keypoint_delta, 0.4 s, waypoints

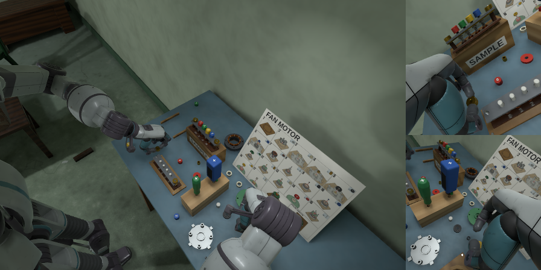R 101 798 298, -29 95 -10, 31 20 93, 8, tips 24 38 133, 26 78 136, 9 54 92. L -211 919 648, 1 100 1, -82 1 -58, 6, tips 24 -38 133, 27 -74 135, 9 -56 79. Base. Camera 999, -1 79 62, 100 2 0

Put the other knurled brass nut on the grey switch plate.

R500500500t500499500i500500500m500500499 L492513480504500505493501498t501495498i501505497m500500500 B500500500
